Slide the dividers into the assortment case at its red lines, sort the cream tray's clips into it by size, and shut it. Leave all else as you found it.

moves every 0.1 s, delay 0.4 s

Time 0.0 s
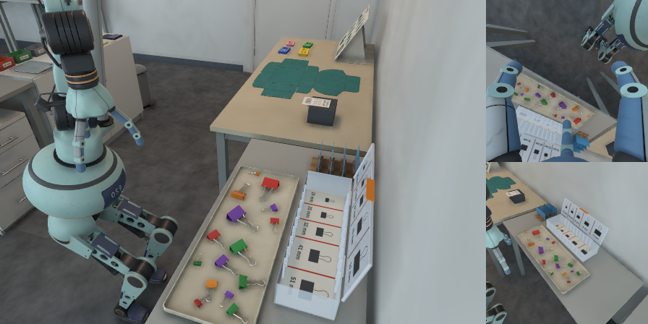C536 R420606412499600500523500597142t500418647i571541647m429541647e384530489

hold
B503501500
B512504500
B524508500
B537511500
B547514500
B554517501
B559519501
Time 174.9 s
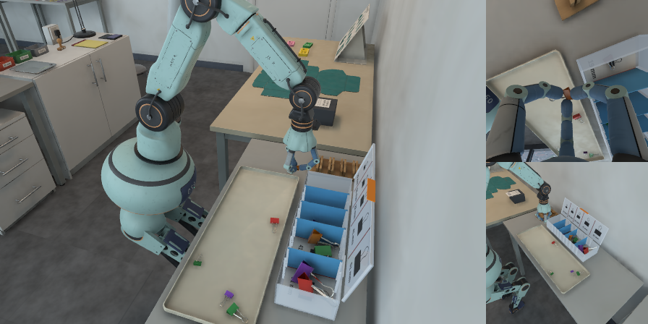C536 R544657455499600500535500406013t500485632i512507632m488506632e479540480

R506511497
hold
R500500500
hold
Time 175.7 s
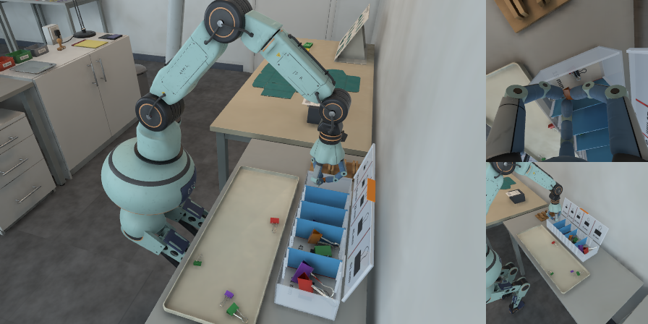C536 R561661447500600500534500406013t500485632i512507632m488506632e494551473

R500484500t500494500i505503500m495503500
R500485500t500494500i506503500m494504500
R500489500m495503501
R500495500
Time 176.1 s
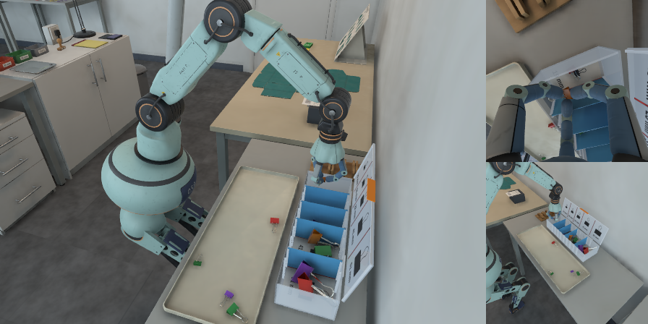C536 R561660447500600500534500406014t500484632i513507632m488507632e493551474

Ri501501500
hold
hold
hold
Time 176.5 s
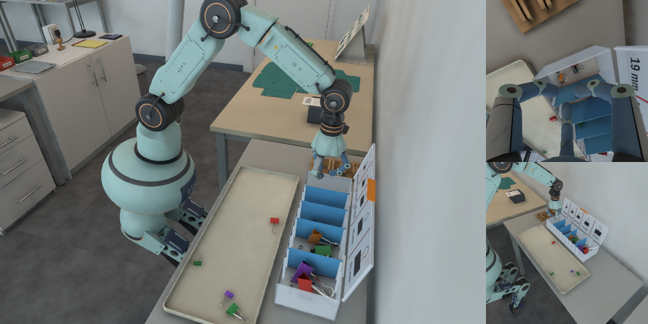C536 R561654447500600500534500406027t500478632i519510632m482510632e491549474

hold
hold
hold
R490499487501499500500t500490501i509505501m490506501
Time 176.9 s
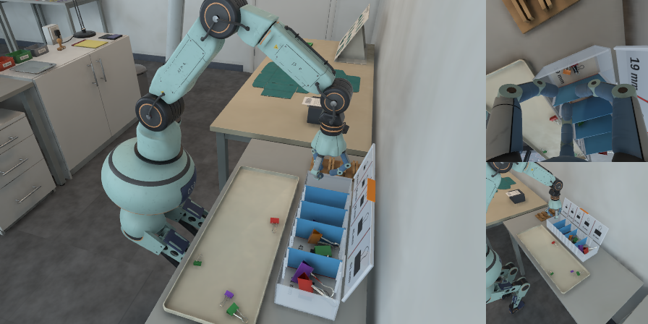C536 R561654447500600500534500406028t500477632i519511632m481511633e491549474

R479498474502499499500t500487507i516509512m484509512
R470498464502499498500t500478514i520512514m480512514
R467498460502498498500
R466498457503498498500t500491506
R466498457503498498500
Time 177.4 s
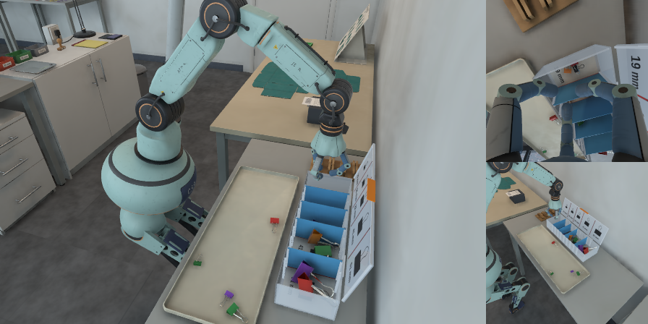C536 R559654445500600501535501406033t500475633i521512633m479512633e490549474

R466498458503498498500
R465498458503498498500t500498500
R466498458502498498500
R466498457502498498500t500499500
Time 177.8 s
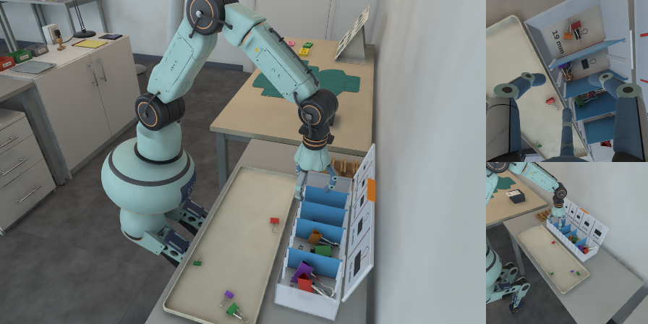C536 R546653429503600505537503407077t500454647i540523646m460523647e483546468

R466499458503499498500
R465499457503498498500
R466500459502498499500
R466502459502498498500
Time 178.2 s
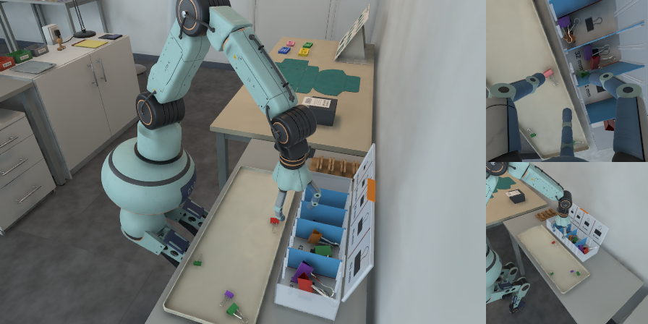C536 R531652411507599510540506409078t500453647i541524647m459524647e478545461

R466508458503498498500
R467513459503498498500
R472513466
R478510474501499499500
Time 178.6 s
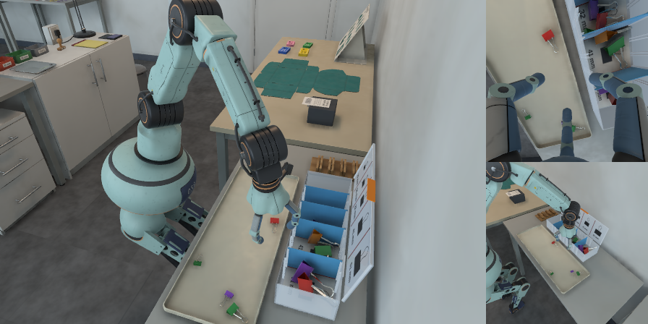C536 R516652393510598515543509410078t500453647i541524647m459524647e475548451

R487506485
R496502494
hold
hold
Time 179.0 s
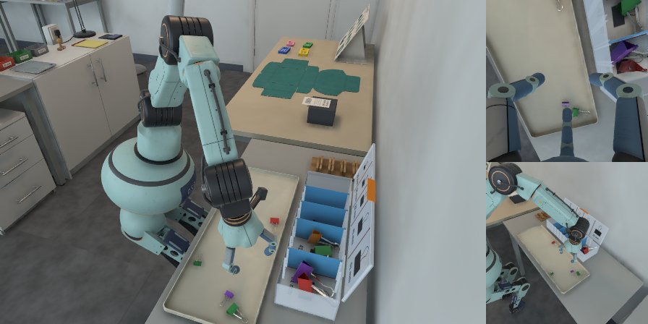C536 R502656376513597520545512412078t500453647i541524647m459524647e471556437

hold
R499518500
R497534499500499500500
R498532499
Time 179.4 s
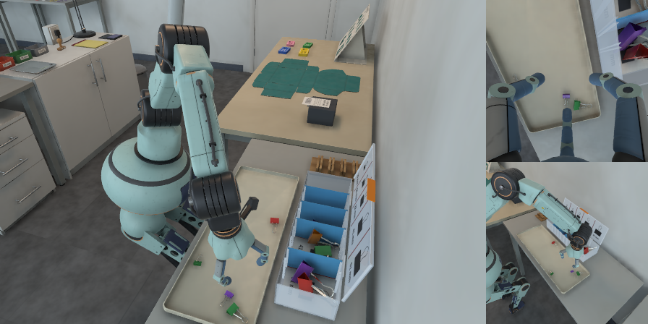C536 R499657372513597520546512412078t500453647i541524647m459524647e469558434

R499521499
R500513500
R500506501
R501503502
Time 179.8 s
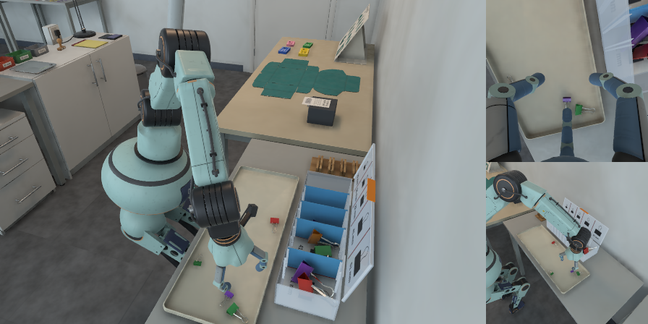C536 R498666372513597521547512412078t500453647i541524647m459524647e470562430

R503503504
R505502507m499500500
R506502509
R505503508
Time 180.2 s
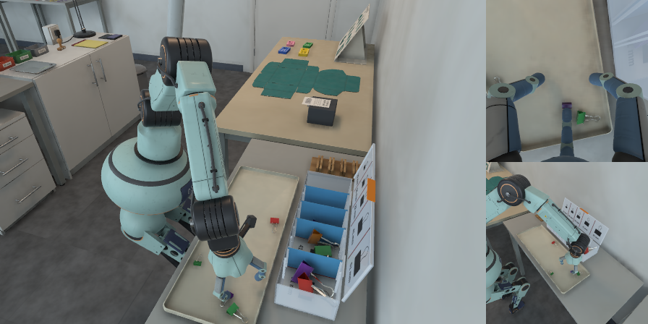C536 R498671371513597520547512412078t500453647i541524647m460523646e471563429

R503502507m504498501
R502497504m506497501
R501491501m508495501
R500492499
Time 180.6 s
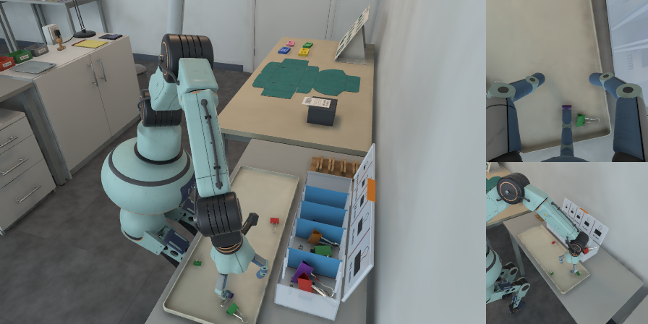C536 R499671373513597519547511412081t500453647i541524647m455526646e472562431

R499496499m502499500
Rm499501500
hold
R500498500t500505497i495497496m505497494
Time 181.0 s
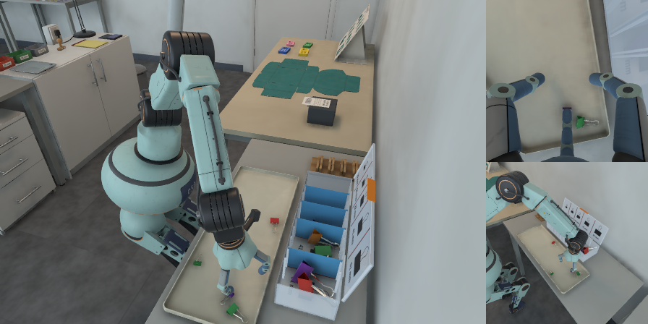C536 R500669375513597520547512412079t500453647i541524647m459524647e472561432

R499489499t500511492i490494489m510494488
R499481498500501500500t500512489i488493487m512493487
R498484497499506501500t500512489i489494490m510494491
R498493497499512503500t500509493i496498495m504498496
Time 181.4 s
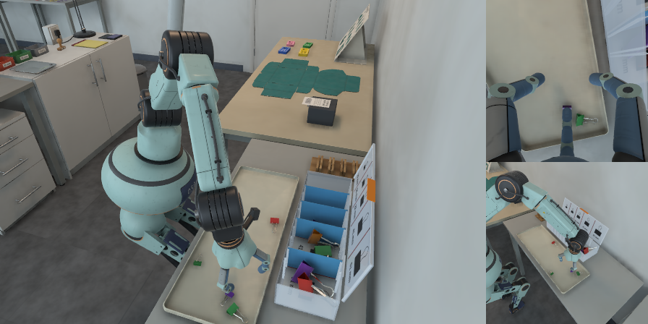C536 R500668375513597520547512412078t500453647i541524647m460523647e471561432

R498499496498516504500t500506497i497498499m503498499
R498501496498518504500i497498500m503498500
R497502496498518504500t500499503i498498500m502499500
R496502495498518504500t500495503i495497498m505497498
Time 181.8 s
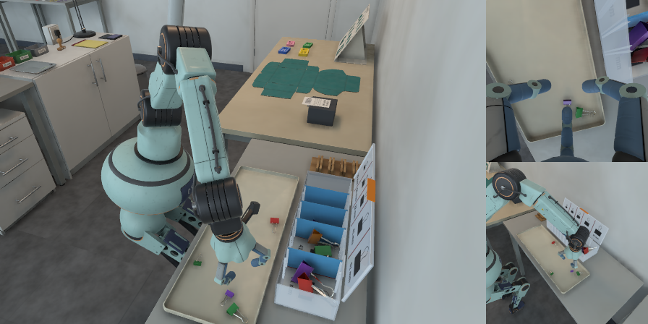C536 R499662374513597519543512411048t500467635i528516634m473516634e470558434

R496502494497518504500t500502499i499500500m501500500
R496502494497518505500
R497503495498518505500t500503498
R497503494498518504500i501500500
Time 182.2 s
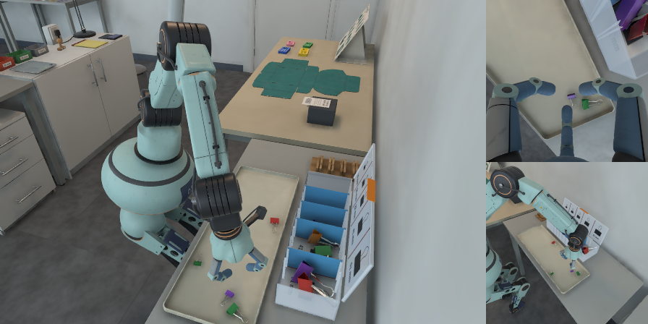C536 R498662372511598513518511402039t500472633i524514633m477514633e470557435

R497503494497518504500m499500500
R496503494497519504500
R496502494497519504500
R497502495498517504500
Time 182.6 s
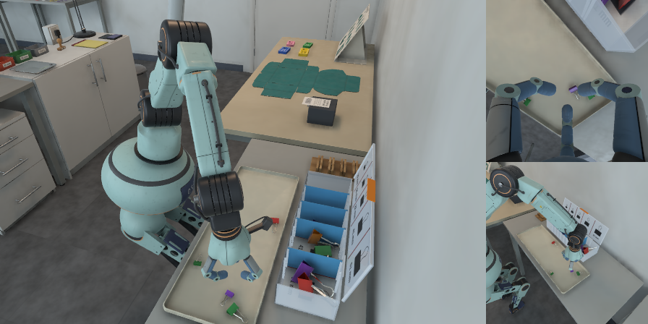C536 R496663369507599507490508401036t500473633i523513632m478513632e471557436

R499502497499510503500
hold
hold
hold
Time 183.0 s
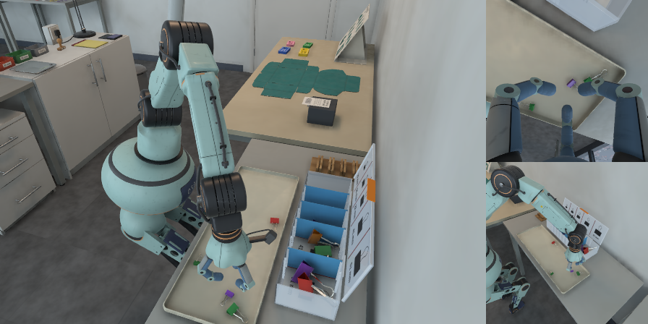C536 R494664366502600501462502407037t500473633i523513632m477513632e471557436

hold
R508496498500502493500t500493503i510506508m490506508
R515493495500505486500t500486511i515509513m485509513
R518492494500506484500t500481513i514508511m486508511
R518492494500505485500i510506506m490506506
